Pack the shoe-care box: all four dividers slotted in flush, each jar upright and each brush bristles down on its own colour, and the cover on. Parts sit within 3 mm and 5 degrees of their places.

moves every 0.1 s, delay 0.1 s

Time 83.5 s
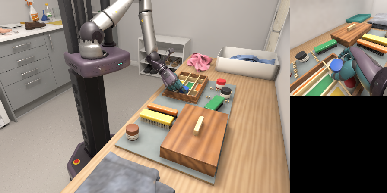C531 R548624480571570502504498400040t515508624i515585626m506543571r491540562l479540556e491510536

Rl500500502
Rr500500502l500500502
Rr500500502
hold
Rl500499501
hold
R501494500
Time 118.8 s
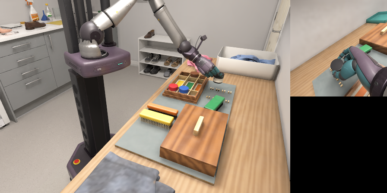C531 R593607495577563511514500401030t514516624i515576625m506545562r490542556l478542551e494507529

R455499554500504500500e473490525
R455499554
R455499554500503500500
R456499553500503500500
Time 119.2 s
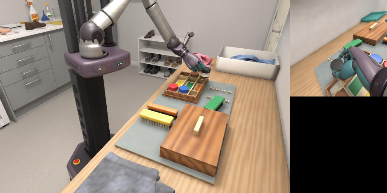C531 R579607512577563508510500401030t515516624i515576625m506545562r490543556l478542551e485503536

R456500553500503500500
R458500551500503500500e485496511
R462501546500503500500e490498507
R471505535e499502503
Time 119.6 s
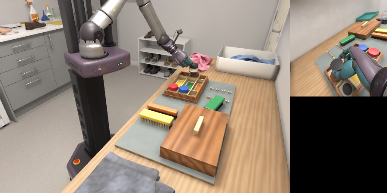C531 R566607529578563505507500400030t515516624i515576625m506545562r490543556l478542551e479501540

R480510523e507506500
R489509512500501500500e509507499
R495506505
hold
